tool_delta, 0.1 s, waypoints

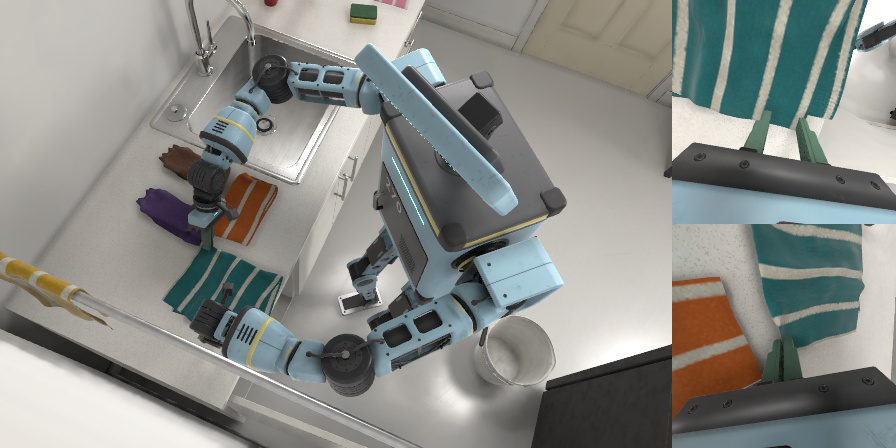R -257 1239 517, -7 86 -50, -34 -49 -80, 3. L -178 1232 274, 4 100 9, 92 0 -39, 36. Base. Camera 2173, 7 90 43, 100 -7 0

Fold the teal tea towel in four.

R500501500500500500498 L498500507501500500500 B500500500
